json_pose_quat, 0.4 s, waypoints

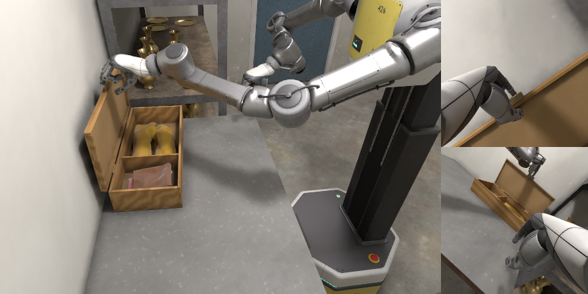R 464 -151 128, 24 5 -97, 95 20 24, 22, tips 14 24 134, 16 77 136, 7 47 80, -11 43 72. L 935 20 306, 64 -9 -76, -76 10 -64, 18, tips 15 -26 134, 16 -75 136, 7 -47 80, -11 -43 71. Base. Camera 710 924 742, -9 -78 -61, -99 12 0
{"right": {"position": [0.464, -0.151, 0.128], "rotation": [0.077, 0.624, 0.772, 0.096], "gripper": 0.022, "thumb": [0.014, 0.024, 0.134], "index": [0.016, 0.077, 0.136], "middle": [0.007, 0.047, 0.080], "ring": [-0.011, 0.043, 0.072]}, "left": {"position": [0.935, 0.020, 0.306], "rotation": [0.225, -0.618, 0.707, -0.260], "gripper": 0.018, "thumb": [0.015, -0.026, 0.134], "index": [0.016, -0.075, 0.136], "middle": [0.007, -0.047, 0.080], "ring": [-0.011, -0.043, 0.071]}, "base": [0.000, 0.000, 0.000]}

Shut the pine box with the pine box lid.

{"right": {"thumb": [0.015, 0.024, 0.134], "middle": [0.007, 0.046, 0.080], "ring": [-0.011, 0.044, 0.071]}, "left": {"position": [0.933, 0.020, 0.307], "rotation": [0.223, -0.619, 0.709, -0.253], "gripper": 0.019, "index": [0.016, -0.074, 0.136], "ring": [-0.011, -0.043, 0.072]}}
